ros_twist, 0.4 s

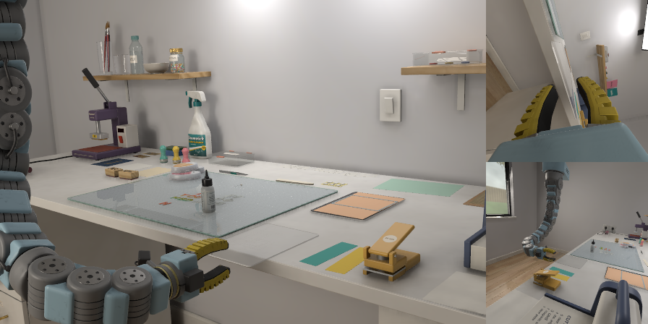R 522 140 3, 28 96 0, 0 0 100, 38. Base. Camera 1036 -764 389, -44 88 -19, 89 44 -5

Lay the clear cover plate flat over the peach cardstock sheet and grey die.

twist: {linear: {x: 0.008, y: 0.039, z: -0.001}, angular: {x: 0.01, y: 0.00, z: -0.02}}
gripper: {position: 0.000}
cmd_vel: {linear: {x: 0.000, y: 0.000}, angular: {z: 0.000}}
